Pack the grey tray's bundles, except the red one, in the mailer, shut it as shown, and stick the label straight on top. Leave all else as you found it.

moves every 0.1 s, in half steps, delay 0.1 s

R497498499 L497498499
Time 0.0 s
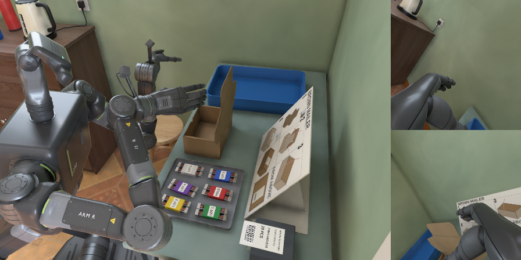C540 R490624444531536588595478476096t515488623i521606624m504606625r487607622l472604602e472650342 L470644545571524566569497428096t515512623i521394624m504394625r487393622l472396602e439709492

Lm500502500
Li498500500m500519499r500511501l500502501
R498498496 L498496496i496500500m500544485r500542494l502524507
Li495500500m502556462r502564467l506554496
Lm502542456r503552448l507562468
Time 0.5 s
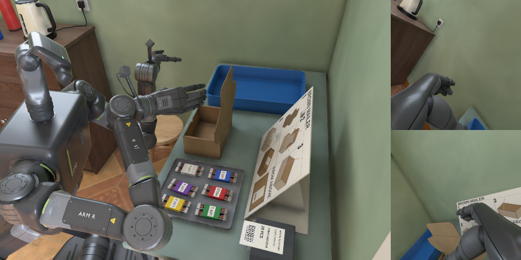C540 R490624444531536588595478476096t515488623i521606624m504606625r487607622l472604602e472650342 L470644545571524567569497428087t515512623i518395624m504426618r487421621l473409608e439709492

Li498500500m502519468r502524454l504539454
Lr501504475l502512462
Lm500502493
Lm500500495r500500498
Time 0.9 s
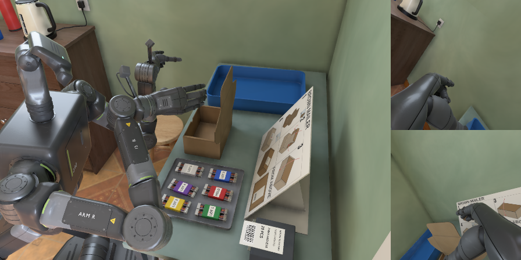C540 R490624444531536588595478476096t515488623i521606624m504606625r487607622l472604602e472650342 L470644545571524566569497428072t515512623i516395624m506456579r490460569l478461563e439709491

Rm500498500 Lr500500498l500500498
Ri498500500m500481499r500489501l500498501
Ri496500500m500456485r500458494l502476507
Ri495500500m502444462r502436467l506446496
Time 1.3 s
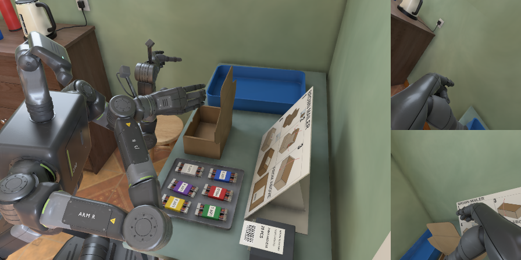C540 R490624444531536588595478476096t515488623i520606624m504595625r487600622l472603603e472650342 L470644545571524566569497428072t515512623i516395624m506456574r490460566l478461560e439709491

Rm502457456r503448447l507438468
Ri498500500m502481468r502475456l504461454
Rl502488462
Rm500499494
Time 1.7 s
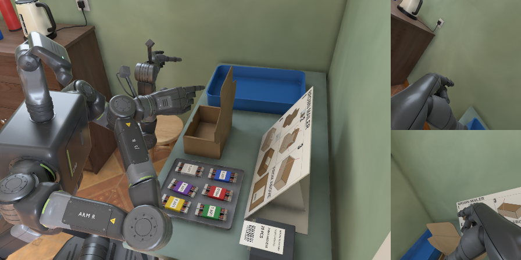C540 R490624444531536588595478476071t515488623i516604624m506544580r490540572l478538570e472650342 L470644545571524566569497428072t515512623i516395624m506456574r490460566l478461560e439709491

Rm500500495r500501495l501500494
R496490500l500500498e500524518 L497490499e509494466
R493472499501500497500e492552547 L495474498501500497500e521474415
R492456497e481558564 L494458496e526448388
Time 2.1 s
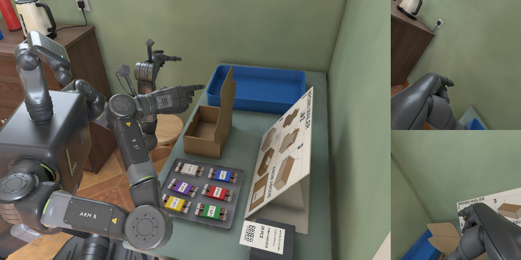C540 R490623444531536588595478476072t515488623i516605624m506544575r490540567l479539560e472652343 L470643545571524566569497428072t515512623i516395624m506456574r490460566l478461560e440709489

R495448496e472546573 L494448496e524428389
R499448498e468534573 L496448497e519422401
R500458500e465524563 L500456500e506426416
R502470499e460522557 L502468499e493434425
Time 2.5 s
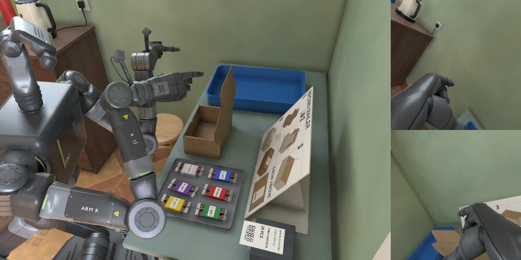C540 R490612444531536588594477476072t515488623i516605624m506544574r490540567l478539560e467661358 L469632545571523566569496427072t515512623i516395624m506456574r490460566l478461560e446694466

R502482499501500502500e453530558 L504480498501500502500e488440428
R502496499e465530550 Le493462447
Re484518526
hold
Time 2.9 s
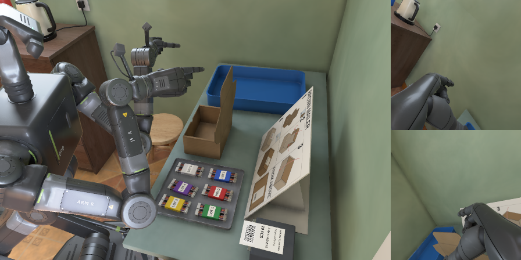C540 R490610444530536588595478476072t515488623i516605624m506544574r490540567l478539560e459667370 L470629545571524566569497427072t515512623i516395624m506456574r490460566l478461560e444682451

hold
hold
Le497504508
R496496497 Le493514526
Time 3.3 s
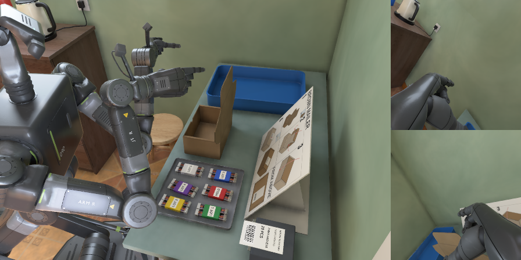C540 R491609444531536588595478476072t515488623i516605624m506544574r490540567l478539560e458668371 L470629545571524566569497428072t515512623i516395624m506456574r490460566l478461560e444682451

Le490524541
Le492520538
hold
hold
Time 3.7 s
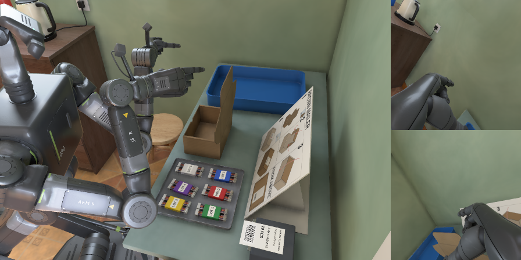C540 R491609444531536588595478476072t515488623i516605624m506544574r490540567l478539560e458668370 L470629545571524566569497428072t515512623i516395624m506456574r490460566l478461560e443686458

hold
B500501499
B499506496
B498516491
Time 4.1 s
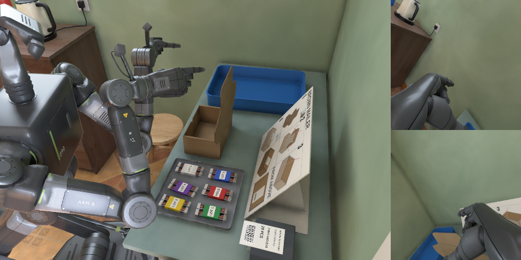C540 R491609444531535588594478476072t515488623i516605624m506544574r490540567l478539560e458667371 L470629545571524566568497427072t515512623i516395624m506456574r490460566l478461560e443686459

L497500504 B497527485
B496538479
B495546473
B494553469
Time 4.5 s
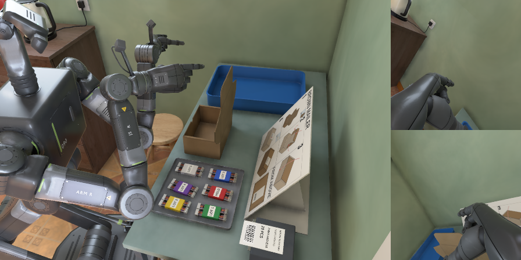C540 R490609451535535587593478471072t515488623i516605624m506544574r490540567l478539560e455667378 L475629553574524563565497424072t515512623i516395624m506456574r490460566l478461560e443686466

B494557467
B495560465
B495561464
B494559465
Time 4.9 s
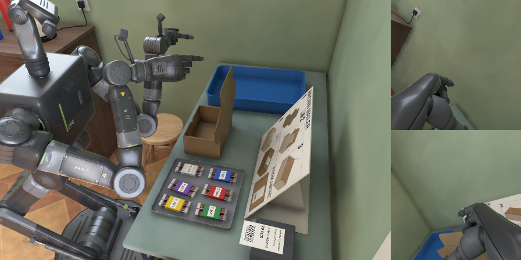C540 R491609465544536582590478462072t515488623i516605624m506544574r490540567l478539560e449667395 L486629568581524554557497418072t515512623i516395624m506456574r490460566l478461560e446686484

B494556468
B495552470
B495546473
B496536479
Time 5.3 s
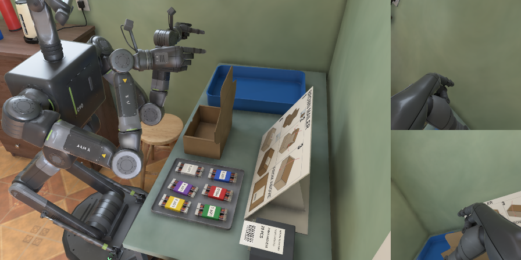C540 R493609478552536578585478453072t515488623i516605624m506544574r490540567l478539560e444668413 L499629581585524546548497412072t515512623i516395624m506456574r490460566l478461560e450686501

B497527485
B498517490
hold
hold
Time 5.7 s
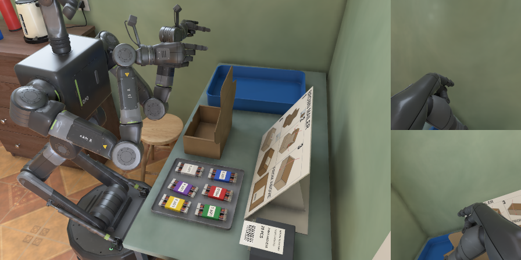C540 R495609483555536575583478450072t515488623i516605624m506544574r490540567l478539560e442668422 L505629586587524543545497411072t515512623i516395624m506456574r490460566l478461560e453686510

hold
hold
hold
hold
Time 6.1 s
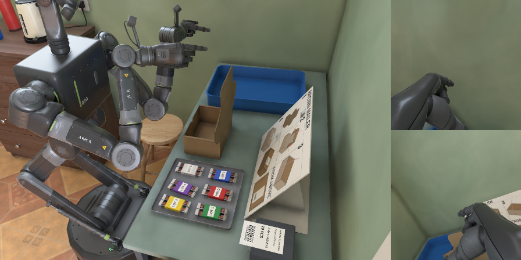C540 R495609482555536576584478450072t515488623i516605624m506544574r490540567l478539560e442668422 L504629585587524543545497411072t515512623i516395624m506456574r490460566l478461560e453686510

hold
hold
R495500496497498499500 L499494498500502500500
R493518481487492496500t500506501i499495501e490496445 L513482495504516503500t500494501i499505501e514506536
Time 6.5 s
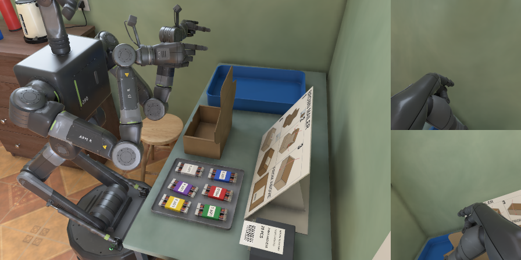C540 R495609483555536576584478450072t515488623i516605624m506544574r490540567l478539560e442667422 L504629586587524543545497411072t515512623i516395624m506456574r490460566l478461560e453686510

R492538466475484495500t500511501i499489501e477492395 L529468490509530504500t500489501i499511501e526508572
R490546458468480494500t500512501i500489501e466496394 L535464484513536507500t500488501i500511501e530506588
R489546456468480494500t500513500i500488500e461504415 L534466483511536508500t500487500i500512500e528502594
R488546459468480494500t500513500i500487500 L530472484511536508500t500487500i500513500e523498596
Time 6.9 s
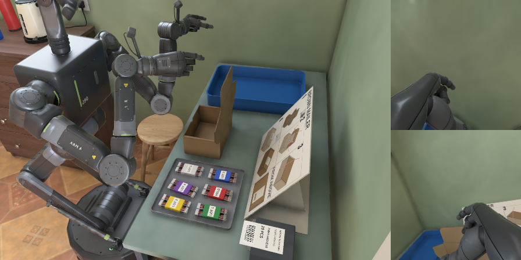C540 R493618476548548573587466465055t515499624i515594625m506544574r490540567l478539560e438667406 L511623583593525525525505403055t515501624i515406625m506456574r490460566l478461560e457687523

R489546461468478494500t500505500i500494500r500500499 L528474485510538506500t500487500i500513500e517494595
R491548460467478492500t500519499i501481499m500500498r500500497l501500498 L528478484510538506500t500486500i500513500e513490581
R491548460467480492500t500504500i500497500m501500500r500500499l501500500 L524482481511538508500t500488500i500512500e512488554
R491548460468480494500t501515499i501485499m500500499r500500499l500500499 L522488477511538508500t500490500i500512500e511488530
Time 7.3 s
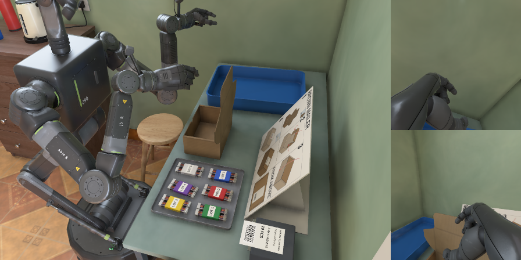C540 R491629467540563566589456489032t515514624i515578625m506544573r490540565l479539559e428668390 L518619579596529502498513401031t515485624i515422625m506456574r490460566l478461560e461686542

R490548458468480494500t500495500i500506500m500500501r500500501l500500501 L521490476511538508500t500492500i500505500e509488522
R489548461468480494500 L518492475511538508500t500499500i500504500e507488521
R488546463468480494500 L514496475510538506500t500497500i500502500e506490520
R488548463466480495500 L514502475510536506500t500498499i500504499
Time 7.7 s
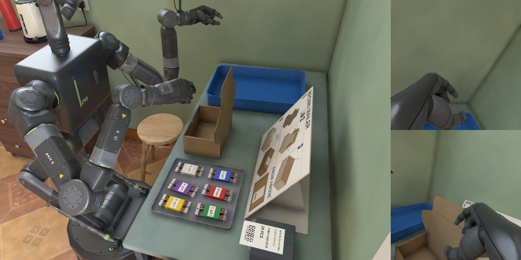C540 R489641458534577554587452513033t515514624i515580625m506544574r490540566l479539559e419666379 L523618572590536477469520407019t515477624i515430625m506456574r490460566l478461560e463683548

R490548463466480495500 L513506473510536506500t501487497i502513497m500500498r500499498l501500498
R490548463468480494500 L510508470510536506500t500499500i500501500m501500500r500499500l501500500
R487548462468480494500 L506512468510536506500t501492499i501507499m500500499r500500499l500500499
R487548462468480494500 L503518467511536508500t499505502i498494502m500500501r500500501l500500501
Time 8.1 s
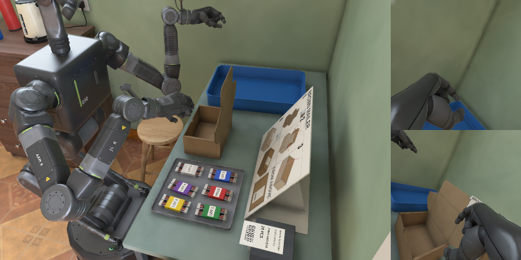C540 R487652450531587538581455538036t515512624i515582625m506544574r490540566l479539560e411663371 L526620565580543457444524421009t516471623i516436624m507457573r490459565l479461559e464682551

R488550463468480494500 L501522466511536508500i499496501
R489550465468480494500 L500524464510536506500m500500501
R488550463468480494500 L499528462510536506500
R488548463467480492500 L496532462510536506500
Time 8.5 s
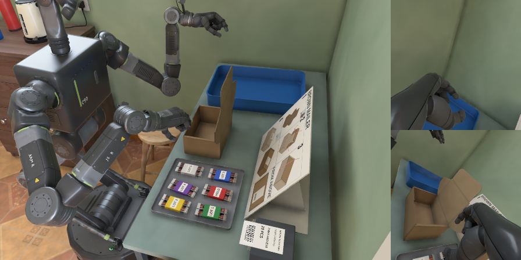C540 R485664441531593521572463560036t515512624i515582625m506544574r490540566l479539560e404661366 L526626557563551441424526441015t515474625i515432625m506456574r490460566l479461560e463683553

R486550464467480492500 L492536459511536508500
R486550464468480494500 L491540455511536508500e477518525
R488550463468480494500 L488544455510538506500e470520533
R488552463466480495500 L485550454510538506500e466522538
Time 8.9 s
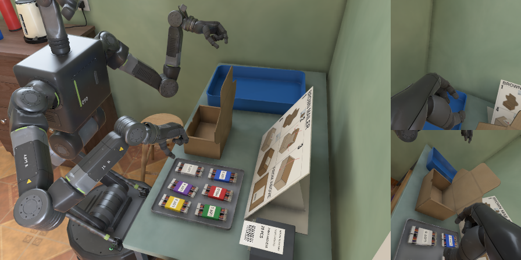C540 R482675432534594502559477577036t515512624i515582625m506544574r490540566l479539560e399659363 L524635547542559432409525466015t515474625i515432625m506456574r490460566l479461560e460686555

R486552464466480495500 L484552452510536506500e465520529
R486550464468480494500 L481558449511536508500
R489546465470482493500 L478560448511536508500e469520514
R491530478482488496500 L476566445511536508500e464520521
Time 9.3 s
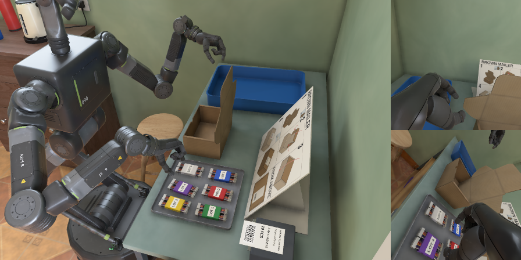C540 R480687424539591484546496589036t515512624i515582625m506544574r490540566l479539560e394658361 L519648536519567428403522495015t515474625i515432625m506456574r490460566l479461560e453690561

R495508494493496499500 L474568446510536506500e467520510
L471572443508536507500
L472568445508532507500
L482542464506520504500
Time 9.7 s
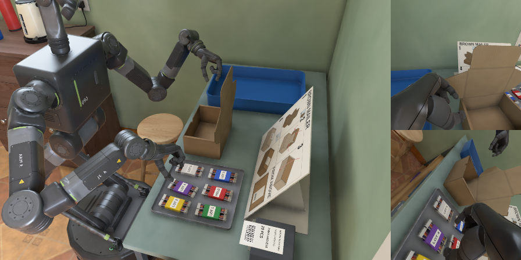C540 R479689422540589480543501590036t515512624i515582625m506544574r490540566l479539560e393658360 L513664524496572431404516522015t515474625i515432625m506456574r490460566l479461560e446695563

L494514488503508501500
hold
hold
hold
L498496501
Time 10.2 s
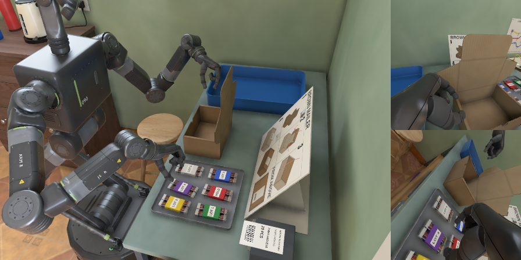C540 R479689422540589480543500590036t515512624i515582625m506544574r490540566l479539560e393658360 L511668521491574433405514529015t515474625i515432625m506456574r490460566l479461560e444696562

hold
L496494502
hold
R498496501
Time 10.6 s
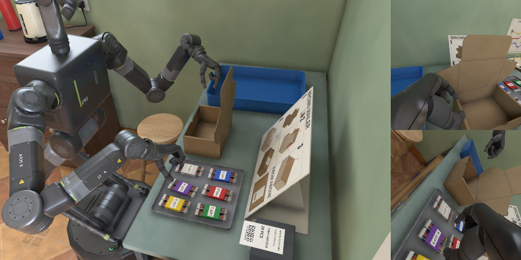C540 R479689422540589480543500590036t515512624i515582625m506544574r490540566l479539560e393658360 L511667521491574433405514529015t515474625i515432625m506456574r490460566l479461560e444696562

hold
hold
R508528494
R516556487500498500500
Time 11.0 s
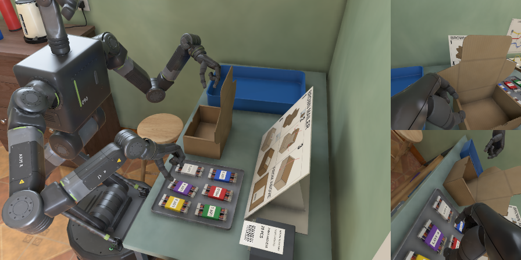C540 R480690422541589480543500590036t515512624i515582625m506544574r490540566l479539560e393658360 L511667521491574433405514529015t515474625i515432625m506456574r490460566l479461560e444696562

R518562486
R512556489501498497500
R506548495
R500540500
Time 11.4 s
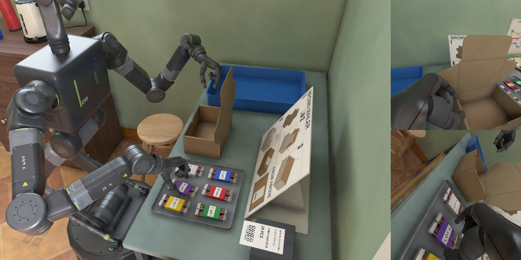C540 R483703419541589481542500591036t515512624i515582625m506544574r490540566l479539560e392662362 L511667521491574433405514529015t515474625i515432625m506456574r490460566l479461560e444696562

R498524501
hold
Ri500500501
Rt501504501i500497501
Rt501506500i500495500
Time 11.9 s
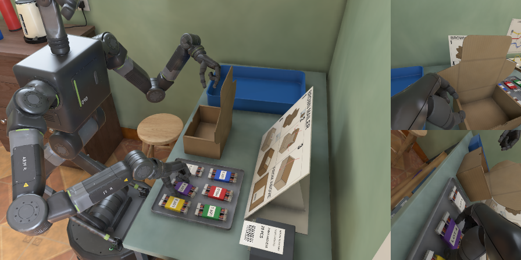C540 R483707419542589481542499591036t514511624i515581625m506544574r490540566l479539560e391665363 L511667521491574433405514529015t515474625i515432625m506456574r490460566l479461560e444696562

Ri500495500
Ri500495500
Rt501504500i500495500
Rt501504500i501495500
Rt501504500
Ri501495500
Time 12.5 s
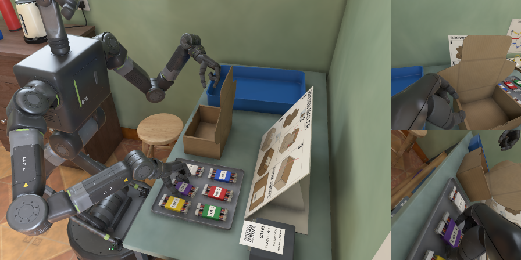C540 R483707419542589481542499591029t514516624i514577626m506544574r490540566l479539560e391665363 L511667521491574433405514529015t515474625i515432625m506456574r490460566l479461560e444696562

Rt502512499i502487498m500500498r500500498l500500498
Rt502519497i502479496m500500497r500500497l501500497
Rt503521496i503478495m500500497
Rt503523495i503477495m500500497r500500497l501501497
Rm500500497r500500497
Rm500500497l500500498
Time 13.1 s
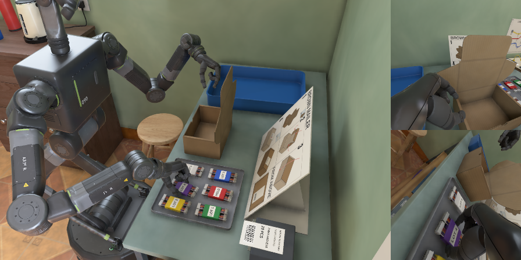C540 R483707419542589481542499591026t514518624i515575625m506544570r490540562l479540556e391665363 L511667521491574433405514529015t515474625i515432625m506456574r490460566l479461560e444696562

Rm500500497r500500497l500500498
R499498498
R498466501m500500497r500501497l500501498
R500430509
R508420532500496500500m500500497r500501498l500501498
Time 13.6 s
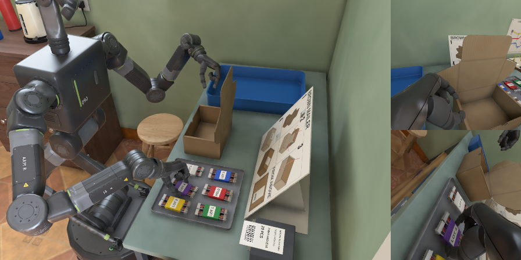C540 R483705419541589481542500591026t515518624i515575625m506544566r490540559l479540553e391664362 L511667521491574433405514529015t515474625i515432625m506456574r490460566l479461560e444696562

R515428555499492498500
R526438577498490496500
R531446590498488496500t502522495i503478495m500501499r500501499l500501499
R531452594499488498500
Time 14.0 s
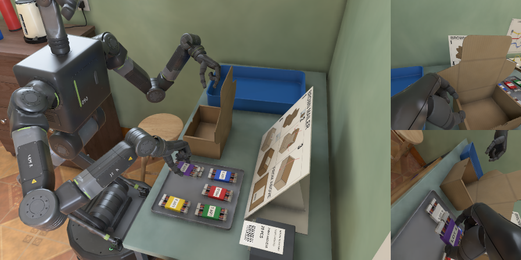C540 R487689430544588483537499593026t515518624i515575625m506544564r490541557l478541551e402662365 L511667521491574433405514529015t515474625i515432625m506456574r490460566l479461560e444696562

R531458594499490498500
R532468598499492498500r499501499
R536478601499494498500
R537490602
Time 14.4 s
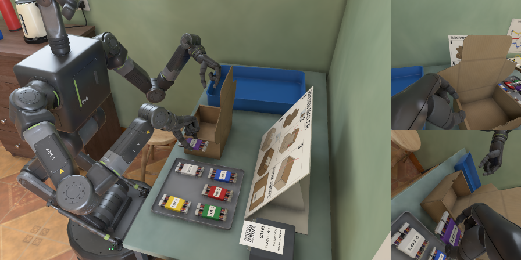C540 R494681451546588486530500595027t515518624i516575626m506545563r490542556l478542551e421661378 L511667521491574433405514529015t515474625i515432625m506456574r490460566l479461560e444696562

R537496602
R535500603
R537500602
R537500602
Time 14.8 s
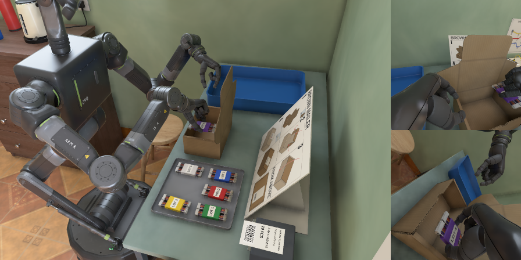C540 R503680474546588486529501596027t515518624i516575626m506545563r490543556l478542551e436661396 L511667521491574433405514529015t515474625i515432625m506456574r490460566l479461560e444696562

R534500597501500497500
R519500560
hold
R498498496
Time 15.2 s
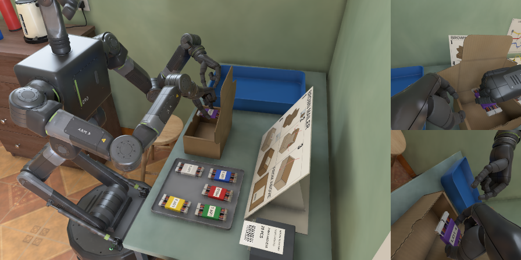C540 R510681493546588485529501596027t515518624i516575626m506545563r490543556l478542551e444659413 L511667522491574433405514529015t515474625i515432625m506456574r490460566l479461560e444696562

hold
R499504498
R499530498
R501558497
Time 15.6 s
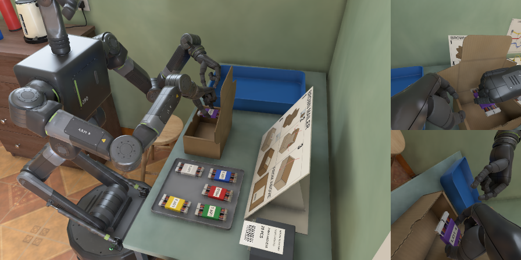C540 R510681493546587486529500596027t515518624i516575626m506545563r490543556l478542551e444660413 L511667521491574433405514529015t515474625i515432625m506456574r490460566l479461560e444696562

R500572496t503522495i501477494e485530497
R500572496
R500566496
R499560498
